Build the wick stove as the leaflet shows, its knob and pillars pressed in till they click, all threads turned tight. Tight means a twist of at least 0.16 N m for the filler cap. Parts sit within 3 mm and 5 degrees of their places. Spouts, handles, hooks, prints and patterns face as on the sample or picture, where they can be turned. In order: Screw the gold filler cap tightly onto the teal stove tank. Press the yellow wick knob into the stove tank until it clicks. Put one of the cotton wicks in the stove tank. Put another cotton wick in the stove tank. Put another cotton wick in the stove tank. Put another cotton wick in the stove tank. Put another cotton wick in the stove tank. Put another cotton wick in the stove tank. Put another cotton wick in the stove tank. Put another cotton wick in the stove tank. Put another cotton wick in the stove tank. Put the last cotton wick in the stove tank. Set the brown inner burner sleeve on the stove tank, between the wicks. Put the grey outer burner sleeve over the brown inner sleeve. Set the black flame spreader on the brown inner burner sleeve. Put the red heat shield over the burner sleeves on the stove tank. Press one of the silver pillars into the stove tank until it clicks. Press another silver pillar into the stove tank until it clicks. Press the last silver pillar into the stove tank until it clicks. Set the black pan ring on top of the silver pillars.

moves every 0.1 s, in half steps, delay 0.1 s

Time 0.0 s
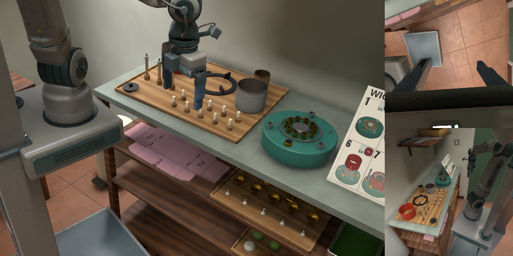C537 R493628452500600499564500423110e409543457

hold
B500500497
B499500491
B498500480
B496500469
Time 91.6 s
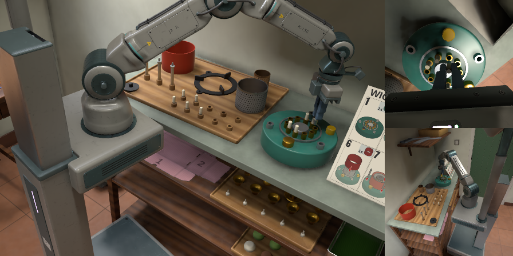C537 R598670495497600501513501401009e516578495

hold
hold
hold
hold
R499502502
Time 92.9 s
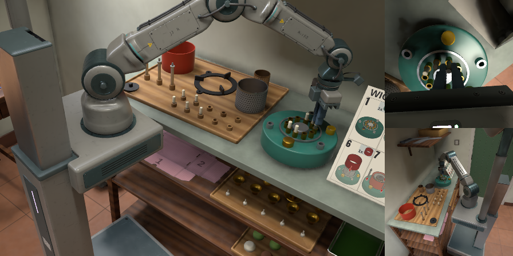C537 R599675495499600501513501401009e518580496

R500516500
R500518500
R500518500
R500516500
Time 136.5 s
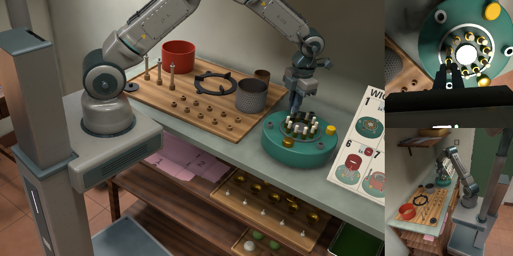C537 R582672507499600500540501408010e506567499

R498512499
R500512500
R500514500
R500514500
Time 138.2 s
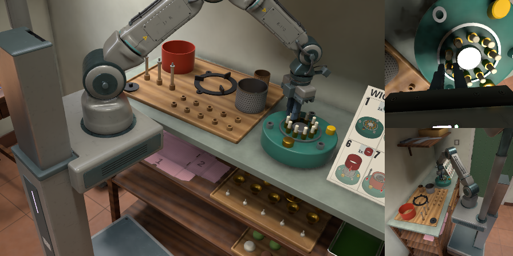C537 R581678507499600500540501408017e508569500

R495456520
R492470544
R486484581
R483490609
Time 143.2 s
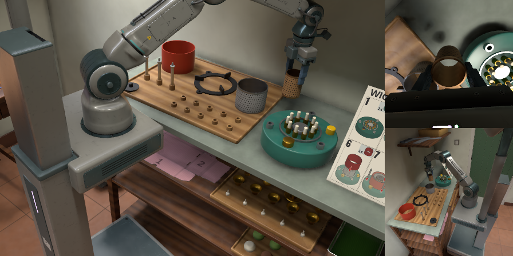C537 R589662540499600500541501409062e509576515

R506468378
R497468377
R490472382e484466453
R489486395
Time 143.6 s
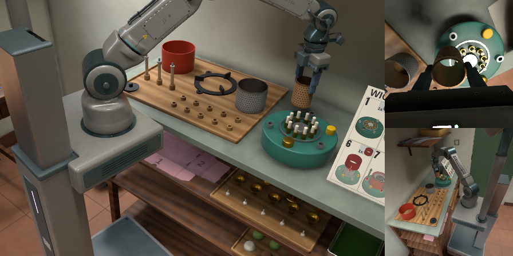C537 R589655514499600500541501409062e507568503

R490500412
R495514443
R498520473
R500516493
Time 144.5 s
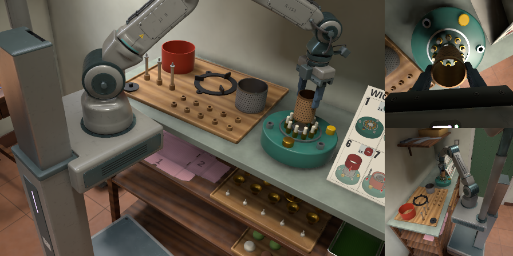C537 R588657498499600500540501409062e506565495

R501520503502500501500
R501534503
R502540501
R501536503
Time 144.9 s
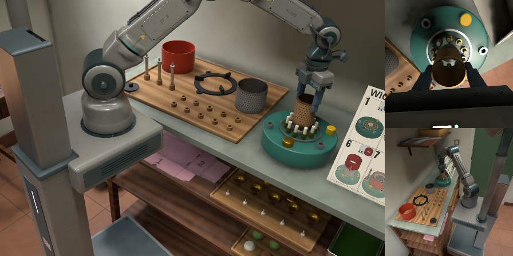C537 R588662498498600501540501409062e507567495

R499528502
R500518500
R500514500
R500514500
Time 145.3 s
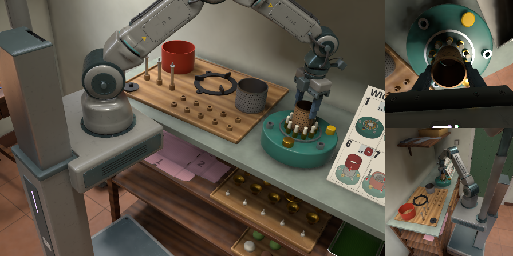C537 R588668499499600501540501409062e509569495

R500512500
R500506500
hold
hold
R499500502500500500514
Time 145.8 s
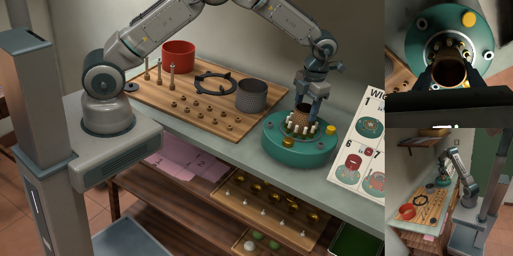C537 R588670499499600501540501409062e510570495

hold
hold
hold
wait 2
R500492500
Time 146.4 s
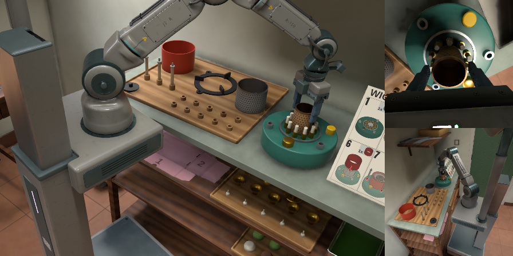C537 R588670499499600501540501409076e510570496

R500482500
R500468500
R500458500
R496458507
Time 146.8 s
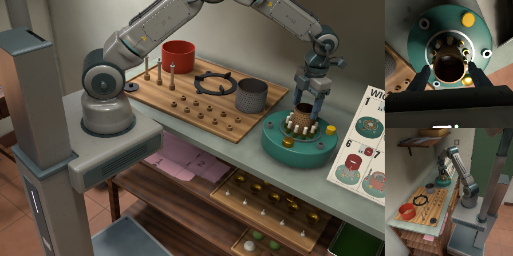C537 R588665499499600501540501409076e509568495

R488470521
R473484540
R463492562
R453496577
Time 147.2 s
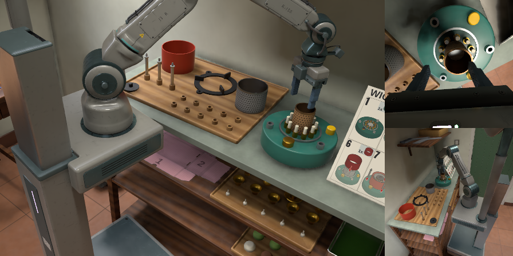C537 R585660504499600501540501408076e505565497

R449500584
R447504585499500497460
R447506585499500497460
R445510586500500500460
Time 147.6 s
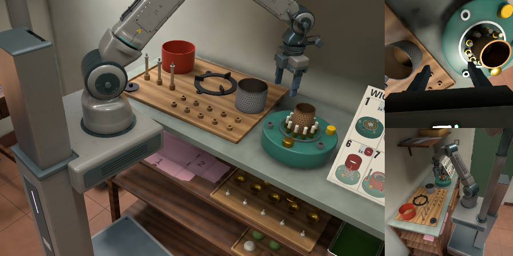C537 R574660522500600500540500409058e498560504

R448518586500500500479
R453528577
R462540563
R474544543
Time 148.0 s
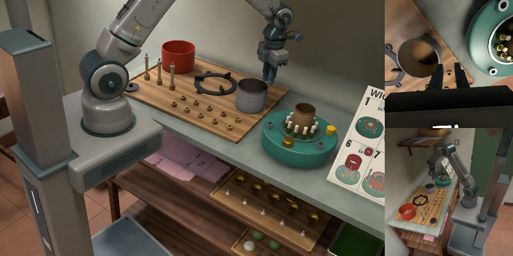C537 R563664538500600500540500408022e492558512

R489536522
R496522507
hold
hold
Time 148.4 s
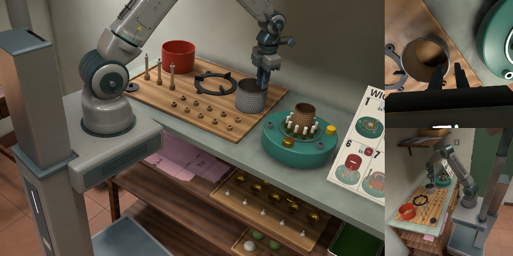C537 R561671543500600500540500408022e493560515

R501500498
hold
hold
hold
R500512500501500503500
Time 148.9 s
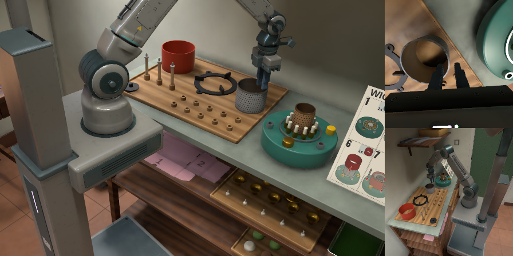C537 R561671543500600500540500408022e493560515

R500526500
R502542501
R502548501
R500544500
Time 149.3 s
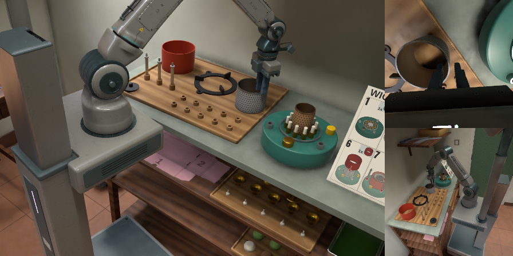C537 R561677543499600500540501408022e496563516

R500534500
R500518500
hold
hold
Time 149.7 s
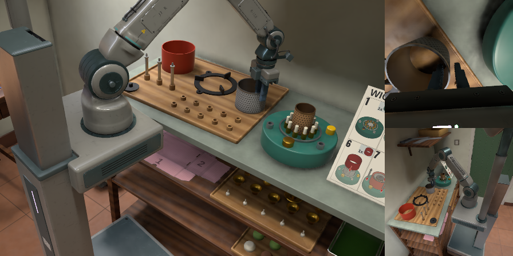C537 R561683543499600500540501408022e499566518

R500498500500500500478
hold
hold
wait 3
R500482500
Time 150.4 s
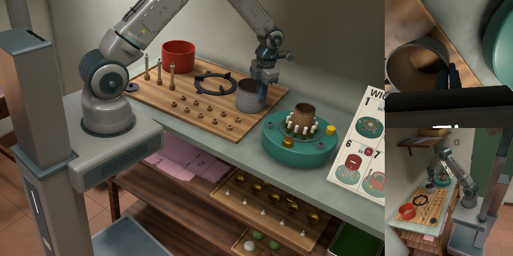C537 R561683543499600500540500408003e499566518

R501462498
R500442496
R503432490
R512416477
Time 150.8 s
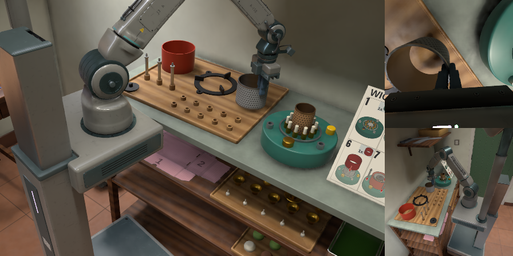C537 R561676542499600500540500408003e496563516

R521408461
R531414441
R539428428
R547444419
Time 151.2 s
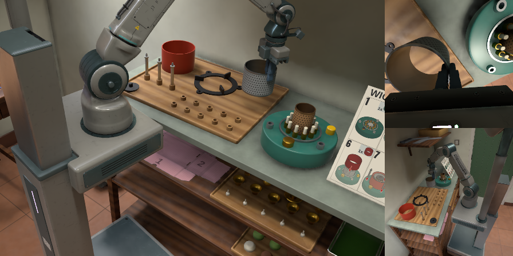C537 R565659535499600500540501409003e492557510

R550454413
R550462409
R550464409
R551464407
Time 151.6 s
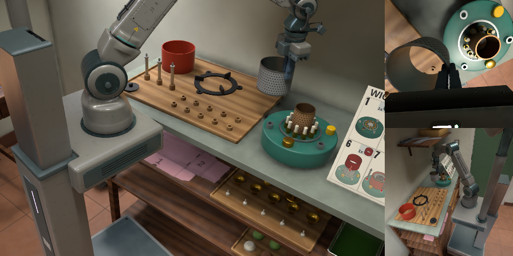C537 R576648517499600501540501409003e495557502

R553464408
R553470408
R550482409
R544506424
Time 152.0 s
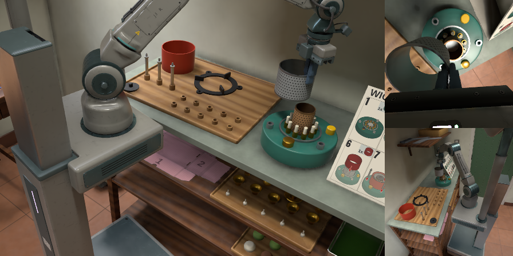C537 R587641498499600501541501409003e501561494

R531530444
R518558471
R506572490
R500564500
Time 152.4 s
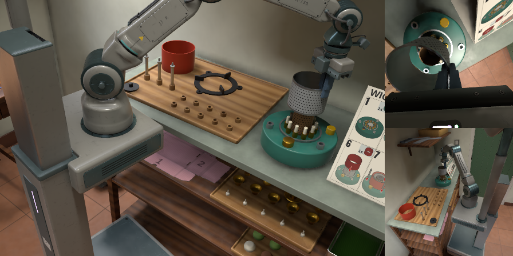C537 R594647486499600501541501409003e508567489

R501542503
R499518502
hold
hold
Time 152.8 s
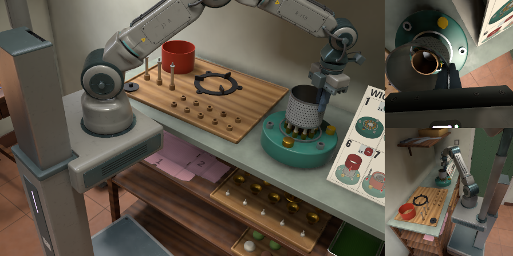C537 R594657486499600501540501409003e510569489

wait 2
R500502500
R499506502
R499510502
R499512502
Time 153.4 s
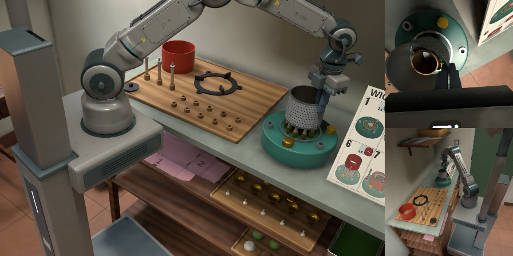C537 R594657486499600501540501409003e510569489

R500512500
R502510501
R502510501
R499510502
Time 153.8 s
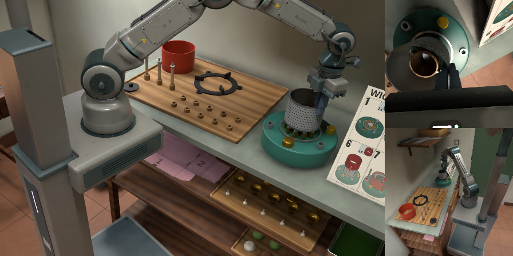C537 R594660486499600501540501409003e511570490

R499510502
R500510500
R500510500
R500512500
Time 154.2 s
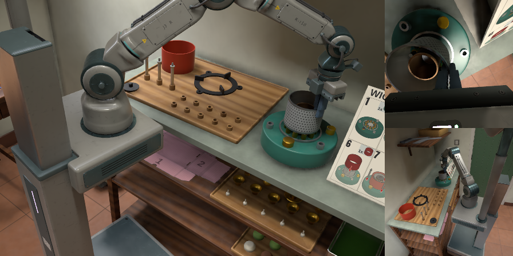C537 R594662486499600501540501409003e511571490

R500510500
R500512500
R498512499
R497512501
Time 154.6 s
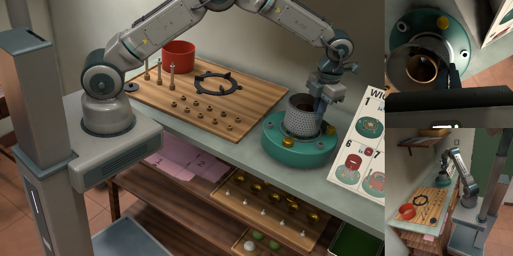C537 R594665486499600501540501409003e512572490

R500510500
R500510500
R500510500
R500508500
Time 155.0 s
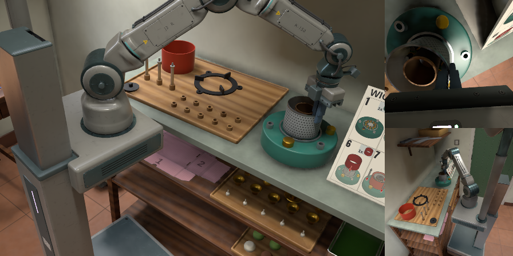C537 R594668486499600501540501409003e513572490

hold
R500502500
hold
hold
R500500500
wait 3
R500500500500500500510
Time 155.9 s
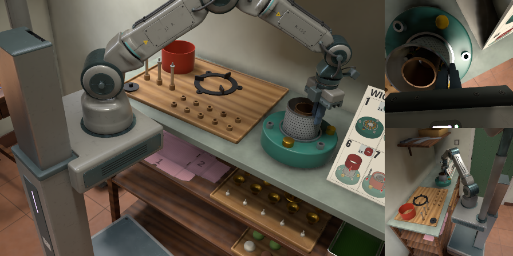C537 R594668486499600501540501409003e513573490

hold
R500502500
hold
hold
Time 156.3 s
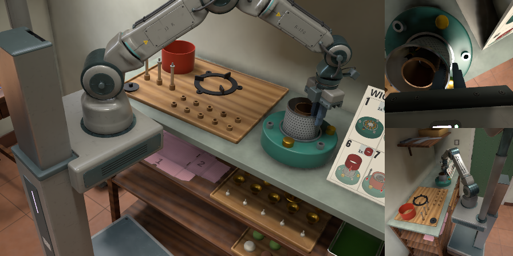C537 R594669486499600501540501409013e513573490

R500498500
R500494500
R500484500
R500472500
R500460500
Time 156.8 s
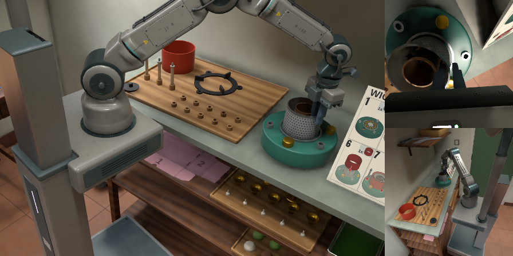C537 R594667486499600501540501409013e513572490

R493456503
R478458513
R457466525
R427484543
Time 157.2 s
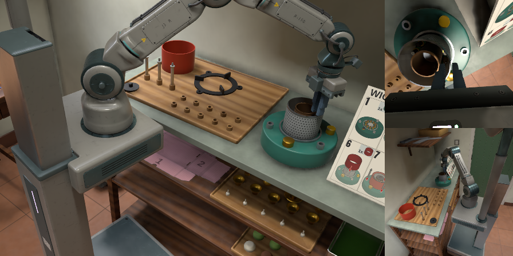C537 R592659487499600501540501409013e509568490

R407500558
R392514566
R390520567500500500521
R390522566
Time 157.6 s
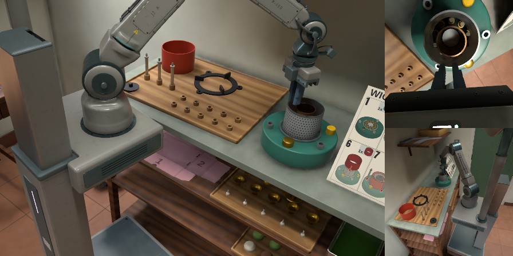C537 R574658498499600501540501408013e496556495

R390522566
R389522568
R389522568
R390522566
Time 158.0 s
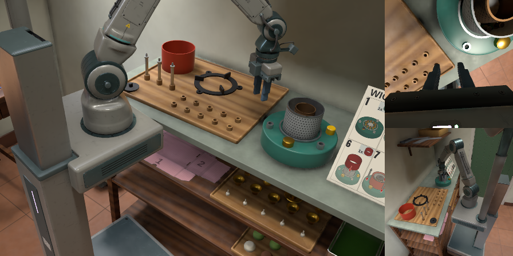C537 R551662512500600500540500408034e482548499

R390522566
R390522566
R390520566
R390520566
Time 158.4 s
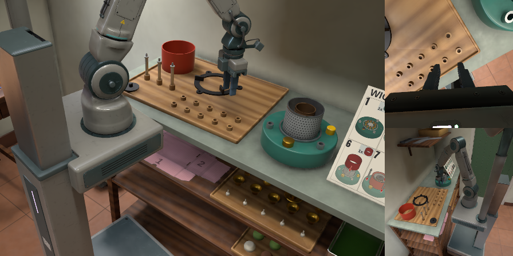C537 R528667526500600500540500408034e471543502

R389522568502500501500
R390522569
R390522566
R390520566
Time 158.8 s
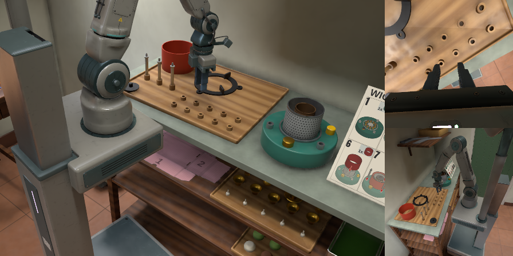C537 R504671539500600500540500408034e462541506

R389520568
R389522568
R390522567
R390520567
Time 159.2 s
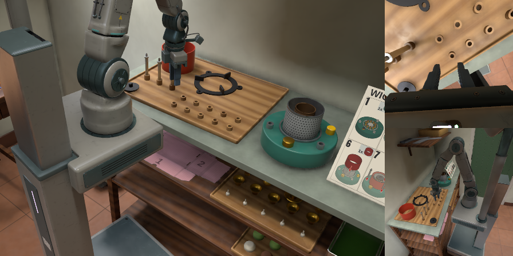C537 R481675553500600500540500408034e455542513

R389520568
R387522567
R392522563
R405522557
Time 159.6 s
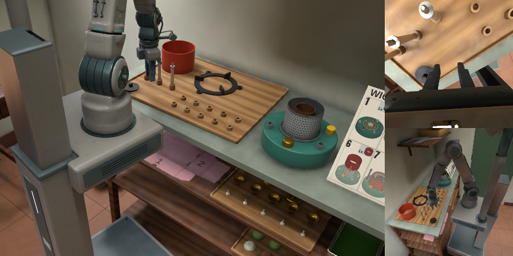C537 R458680567500600499540499408034e447545523

R423524547
R451522531
R474518517
R491510506
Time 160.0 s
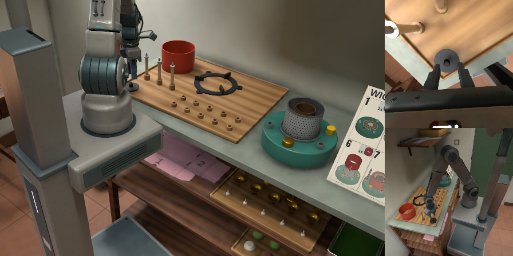C537 R441685577501600499540499408034e439549532

R497502501
R500500500502500501500
hold
R501500498
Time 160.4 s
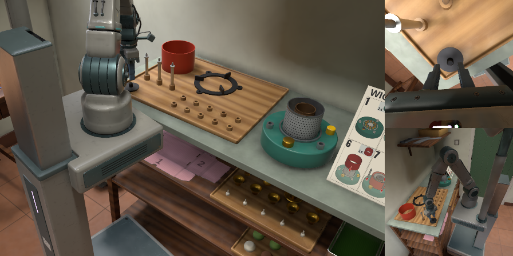C537 R440686578500600500540500408034e439550533

hold
hold
R499508497499498502500
R499518497497498501500
R499532497
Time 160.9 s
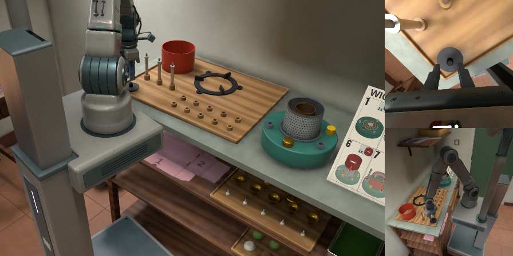C537 R440687577500600500540500408034e439550534

R499540497
R499538497
R500526500
R500512500
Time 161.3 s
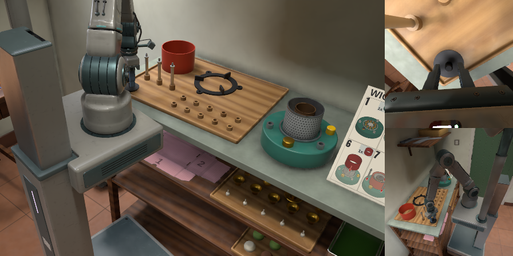C537 R440694577500600499540499409034e439554540

hold
hold
R500500500499500502476
hold
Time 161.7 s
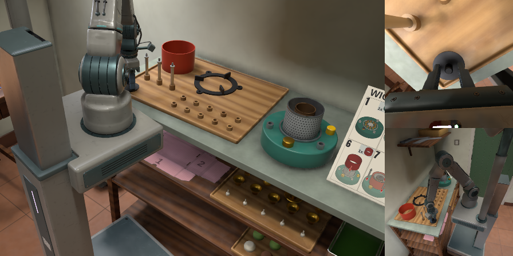C537 R440696577500600499540499409034e439555541

R500500500500500500500
hold
hold
hold
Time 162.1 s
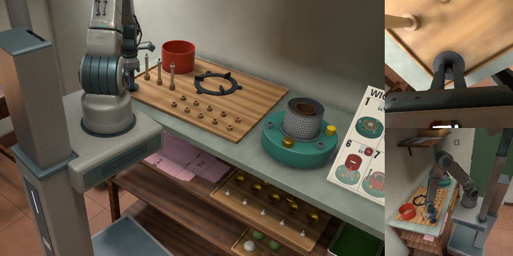C537 R440696577499600499540499409015e440555541

hold
hold
R500484500
R504470498
R519462488
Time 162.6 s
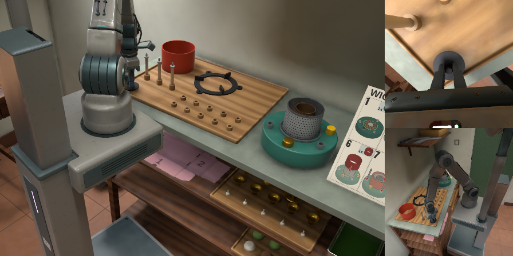C537 R440694577499600499540499409015e440555540

R538464479
R568466464
R594468449
R611468441
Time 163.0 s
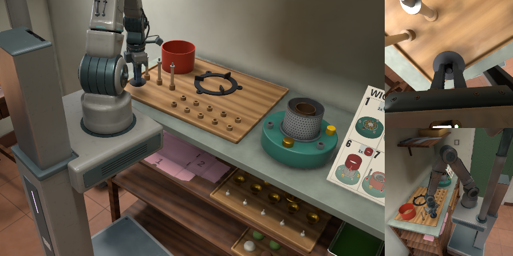C537 R450686571499600499541499409015e444549532

R616468439
R617470438
R617470438499500497500
R617470438
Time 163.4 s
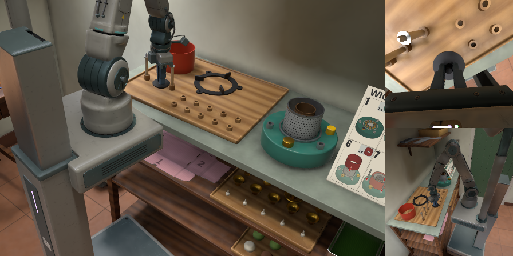C537 R474680559498600499541500409015e455545520

R615470437
R617470438
R617470438
R617470438
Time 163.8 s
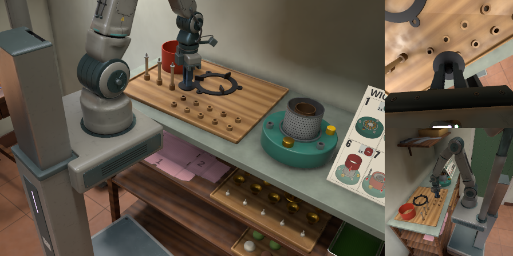C537 R498674546499600500541500409015e462543510

R614470438
R615470437
R615468437
R616468439
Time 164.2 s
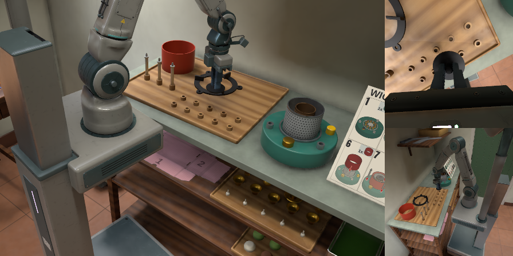C537 R523667533499600500541500409015e469543504

R616468439
R616470439
R615470437498502499500
R615470437
